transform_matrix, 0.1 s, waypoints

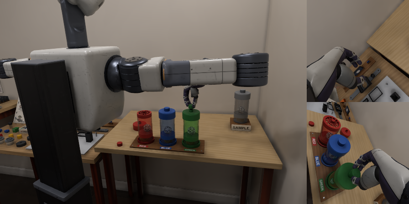R 470 -269 1052, 1 -1 -100, 50 87 0, 21, tips 14 27 124, 25 61 126, 5 64 125, -10 42 56, -22 41 51. L 467 390 1093, 1 0 -100, -100 0 -1, 32, tips 15 -24 124, 24 -70 125, 6 -70 125, -10 -40 66, -22 -39 60. Base. Camera -494 -608 1391, 83 48 -30, 48 -87 -5
right matrix: -0.868 0.497 0.007 0.470 0.497 0.868 -0.005 -0.269 -0.008 -0.001 -1.000 1.052; gripper: 0.021; thumb: 0.014 0.027 0.124; index: 0.025 0.061 0.126; middle: 0.005 0.064 0.125; ring: -0.010 0.042 0.056; little: -0.022 0.041 0.051
left matrix: -0.003 -1.000 0.012 0.467 -1.000 0.003 0.001 0.390 -0.001 -0.012 -1.000 1.093; gripper: 0.032; thumb: 0.015 -0.024 0.124; index: 0.024 -0.070 0.125; middle: 0.006 -0.070 0.125; ring: -0.010 -0.040 0.066; little: -0.022 -0.039 0.060
base: 0.000 0.000 0.000

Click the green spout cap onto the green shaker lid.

right matrix: -0.864 0.503 0.005 0.469 0.503 0.864 0.000 -0.267 -0.004 0.002 -1.000 1.036; gripper: 0.007; thumb: 0.019 0.059 0.112; index: 0.021 0.042 0.119; middle: 0.005 0.049 0.119; ring: -0.010 0.043 0.055; little: -0.021 0.041 0.052
left matrix: -0.007 -1.000 0.011 0.467 -1.000 0.007 0.001 0.390 -0.001 -0.011 -1.000 1.093; gripper: 0.031; middle: 0.006 -0.071 0.125; little: -0.021 -0.039 0.060
